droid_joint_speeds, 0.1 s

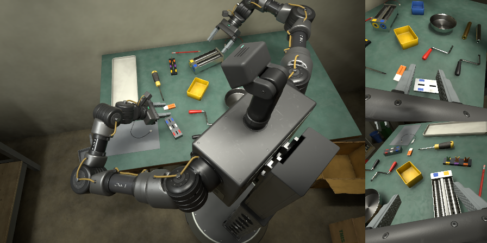R joints 79 67 -75 79 -72 44 -149, 527 -404 159, 11 79 -60, 99 -17 -4, 106. L joints 62 35 -54 116 -69 13 -126, 430 47 150, -18 -78 -59, -94 32 -13, 42. Torso joints 731. Base. Camera -71 366 1059, 38 -32 -87, -70 -71 -5

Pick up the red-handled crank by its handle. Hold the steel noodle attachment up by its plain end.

[0.22, -0.06, -0.63, -0.31, 0.37, 0.08, -0.11, 0.04, 0.42, -0.68, -0.74, -0.72, 0.00, 0.15, -0.34, 0.62, 0.010, 0.000, 0.000, 0.00]
